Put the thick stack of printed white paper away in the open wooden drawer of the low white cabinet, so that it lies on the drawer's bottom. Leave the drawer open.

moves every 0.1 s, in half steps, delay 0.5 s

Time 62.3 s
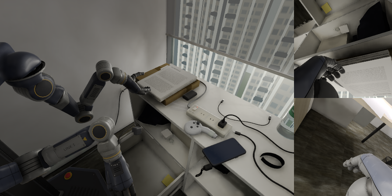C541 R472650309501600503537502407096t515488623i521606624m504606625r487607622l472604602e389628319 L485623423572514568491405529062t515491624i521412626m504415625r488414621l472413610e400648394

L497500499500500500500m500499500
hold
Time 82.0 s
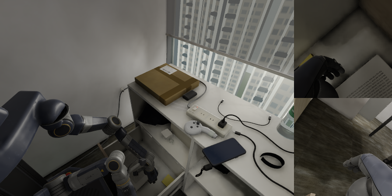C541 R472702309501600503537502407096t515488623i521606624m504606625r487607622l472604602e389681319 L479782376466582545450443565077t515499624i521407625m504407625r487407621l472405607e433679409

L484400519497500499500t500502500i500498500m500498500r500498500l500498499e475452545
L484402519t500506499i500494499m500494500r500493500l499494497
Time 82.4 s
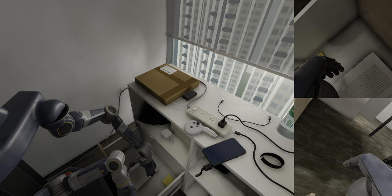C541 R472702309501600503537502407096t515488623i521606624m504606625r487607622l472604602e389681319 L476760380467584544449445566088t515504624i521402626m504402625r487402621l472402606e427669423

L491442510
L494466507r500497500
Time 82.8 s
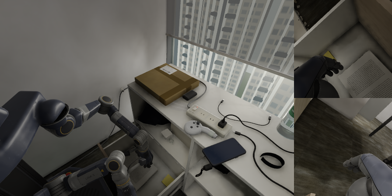C541 R472702309501600503537502407096t515488623i521606624m504606625r487607622l472604602e389681319 L472739385468585543448447567096t515509624i521397625m504397625r487396622l472399604e421659432

Ll500501501
hold
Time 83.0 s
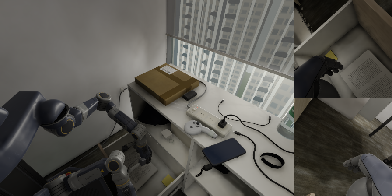C541 R472702309501600503537502407096t515488623i521606624m504606625r487607622l472604602e389681319 L471731386468585542448447568096t515511623i521395624m504396625r487395622l472397603e419656434

Ll501500500
L500500500
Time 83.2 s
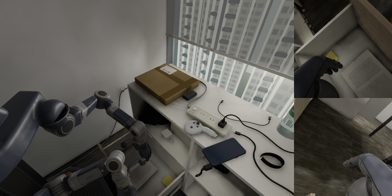C541 R472702309501600503537502407096t515488623i521606624m504606625r487607622l472604602e389681319 L470729387468585542448447568096t515512623i521394624m504394625r487393622l472395602e418655434

L501500502
Ll499499500
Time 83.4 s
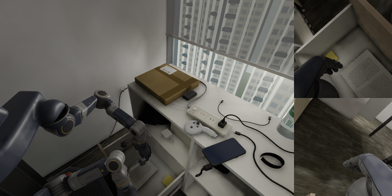C541 R472702309501600503537502407096t515488623i521606624m504606625r487607622l472604602e389681319 L470729387468585542449447567096t515512623i521394624m504394625r487393622l472395602e419655434

L500500500
hold
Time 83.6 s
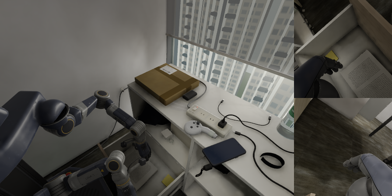C541 R472702309501600503537502407096t515488623i521606624m504606625r487607622l472604602e389681319 L470729387467585542449447567096t515512623i521394624m504394625r487393622l472396602e419655434

hold
hold
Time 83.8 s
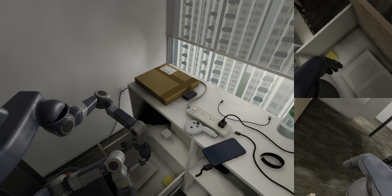C541 R472702309501600503537502407096t515488623i521606624m504606625r487607622l472604602e389681319 L470729387467585542449447567096t515512623i521394624m504394625r487393622l473396602e419655434

hold
hold
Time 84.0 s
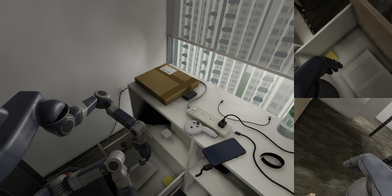C541 R472702309501600503537502407096t515488623i521606624m504606625r487607622l472604602e389681319 L471729387467585542449447567096t515512623i521394624m504394625r487393622l472396602e419655434

hold
hold
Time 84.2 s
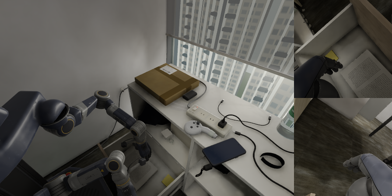C541 R472702309501600503537502407096t515488623i521606624m504606625r487607622l472604602e389681319 L471729387467585542449447567096t515512623i521394624m504394625r487393622l472395602e419655434

hold
hold
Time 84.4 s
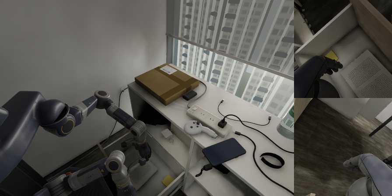C541 R472702309501600503537502407096t515488623i521606624m504606625r487607622l472604602e389681319 L471729387467585542449447567096t515512623i521394624m504394625r487393622l472395602e419655434

hold
hold
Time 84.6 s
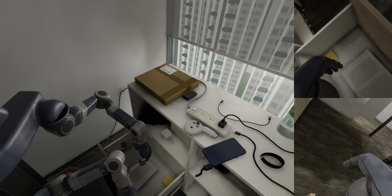C541 R472702309501600503537502407096t515488623i521606624m504606625r487607622l472604602e389681319 L471729387467585542449447567096t515512623i521394624m504394625r487393622l472395602e419655434

hold
hold
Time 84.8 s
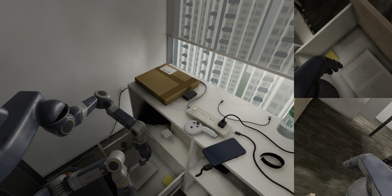C541 R472702309501600503537502407096t515488623i521606624m504606625r487607622l472604602e389681319 L471729387467585542449447567096t515512623i521394624m504394625r487393622l472395602e419655434

done
